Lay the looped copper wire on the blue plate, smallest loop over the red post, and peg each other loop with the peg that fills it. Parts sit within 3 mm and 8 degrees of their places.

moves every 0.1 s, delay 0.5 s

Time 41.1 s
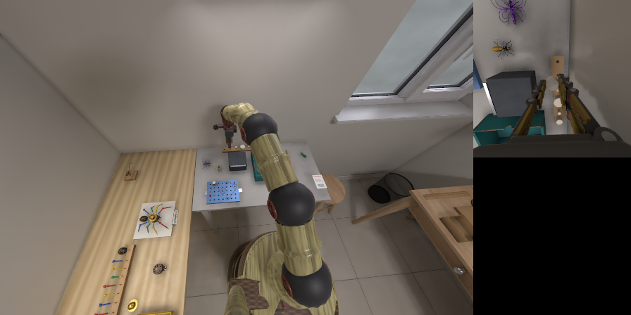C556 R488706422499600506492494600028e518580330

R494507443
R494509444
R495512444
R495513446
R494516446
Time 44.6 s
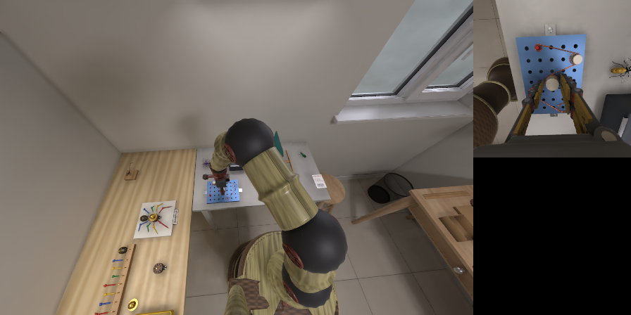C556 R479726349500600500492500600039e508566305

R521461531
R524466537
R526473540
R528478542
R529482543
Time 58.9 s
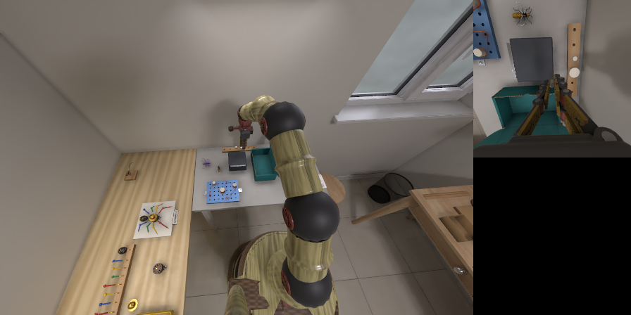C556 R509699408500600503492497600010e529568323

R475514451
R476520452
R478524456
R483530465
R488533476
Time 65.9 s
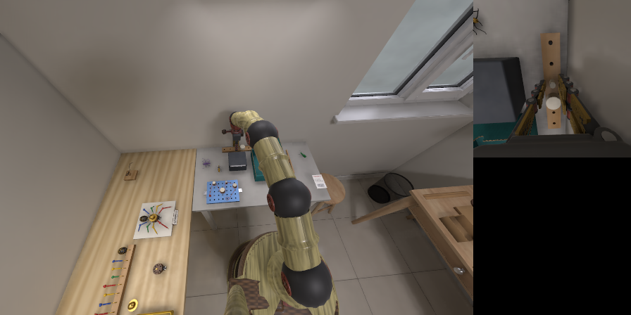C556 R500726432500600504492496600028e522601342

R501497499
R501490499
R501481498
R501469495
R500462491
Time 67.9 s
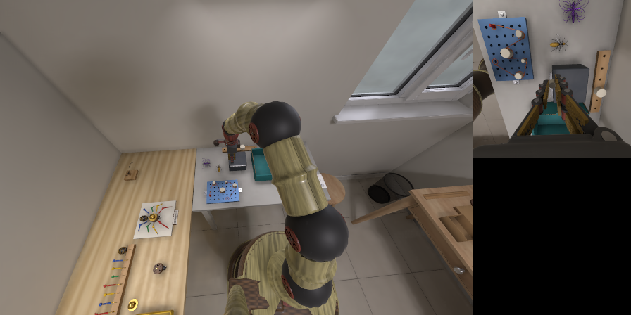C556 R492701380500600500492500600013e521559309

R494518447
R495522453
R496524463
R498523478
R500519492
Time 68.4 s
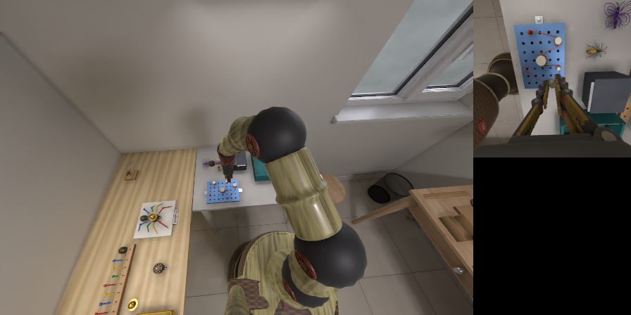C555 R488708352500600500492500600013e518554298

R500510499
R501503499
hold
hold
R501501499
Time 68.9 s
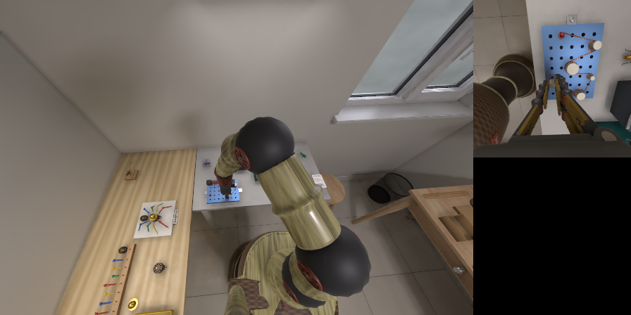C555 R486720337500600500492500600013e513558297

R501505499
R501507499
R500507500
R501507499
R501509499501500500500
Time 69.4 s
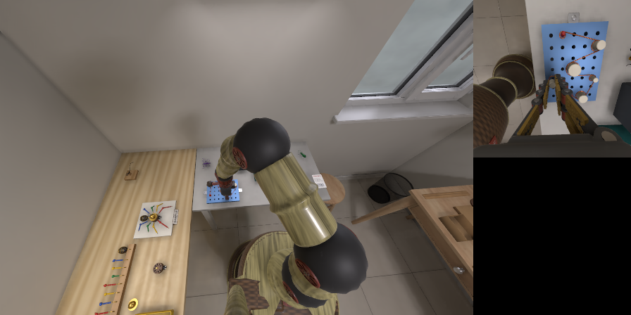C555 R486722337500600500492500600013e512559298

R501510499
hold
hold
hold
R501495498
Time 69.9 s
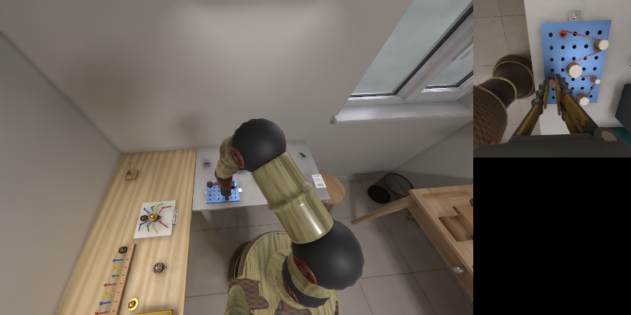C555 R485724338500600500492500600013e511561300

R502490497
R501488498
R501489499
R501493499
hold
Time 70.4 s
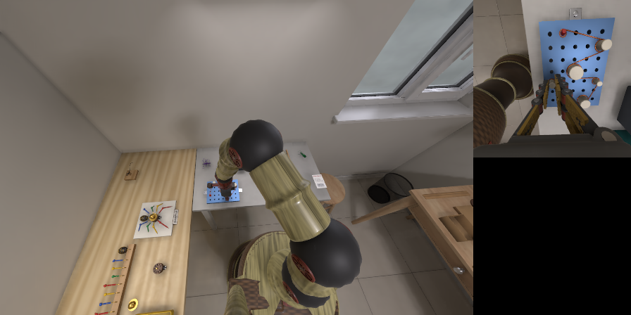C556 R486726336500600500492500600013e511562299

hold
hold
R500500500
R500502500
R500505499
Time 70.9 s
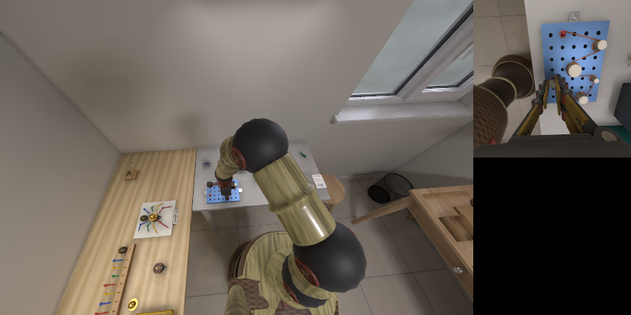C555 R486723337500600500492500600013e512560298

R500505499
R501505499
R501504499
R501503499
hold
hold
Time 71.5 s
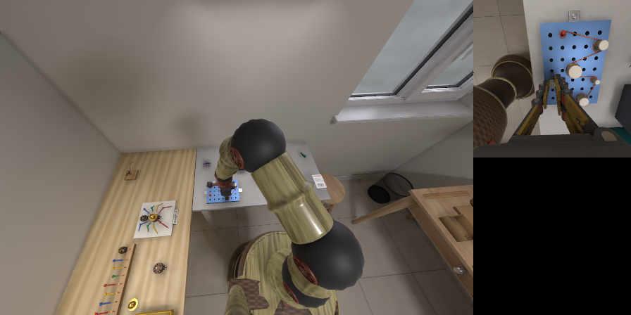C555 R486725337500600500492500600013e511561299

R501499499500500500511
hold
hold
hold
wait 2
R500496499
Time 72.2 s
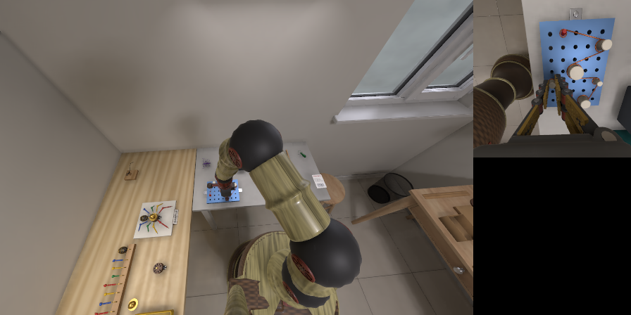C555 R486727337500600500492500600013e510563300

R500489499
R501480499
R501468499
R501458499500500500540
R500450500500500500540
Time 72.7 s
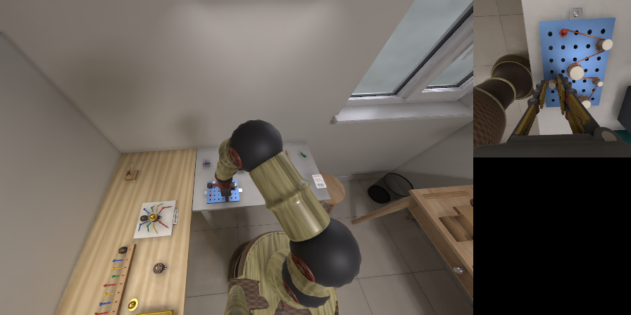C555 R486727337500600500492500600024e510562300

R501446499500500500540
R501447500499500500540
R501453499499500500540
R500464500499500499540
R500475499499500499540
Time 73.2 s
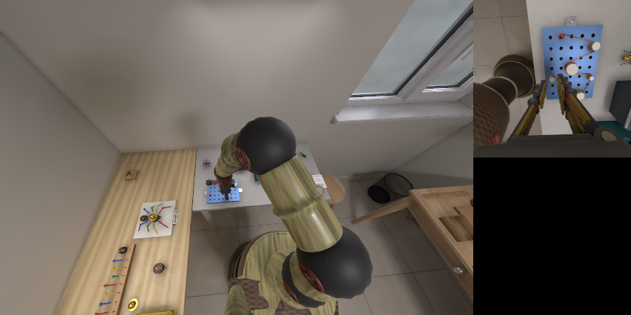C555 R486713337500600500492500600024e517551291

R500487499500500500539
R501494499500500500500
R502498499
hold
hold
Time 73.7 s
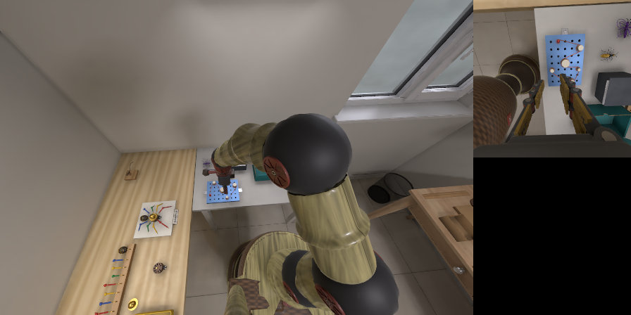C555 R486690337500600500492500600045e524541280

hold
hold
hold
hold
hold
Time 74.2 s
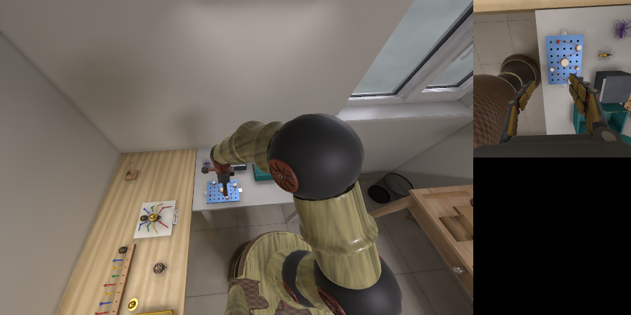C555 R486688337500600500492500600080e525541279

hold
hold
hold
hold
hold
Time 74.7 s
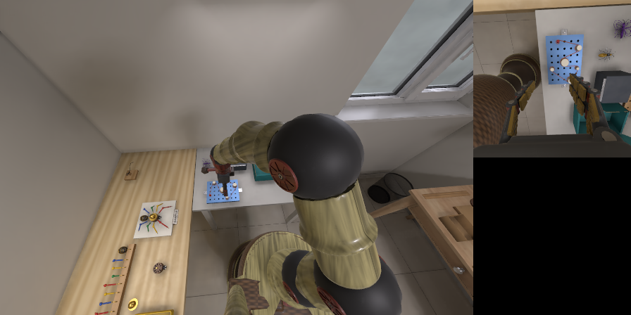C555 R486688337500600500492500600080e525541279

hold
hold
hold
hold
hold
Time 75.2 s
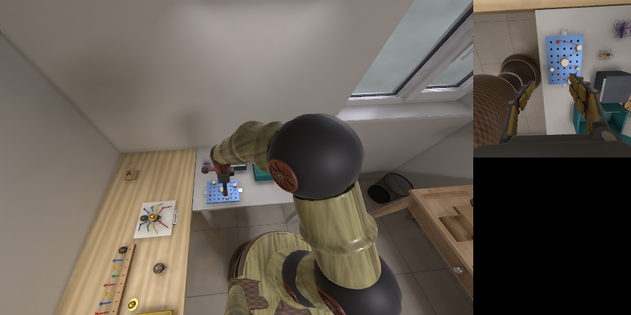C555 R486688337500600500492500600080e525541279

done
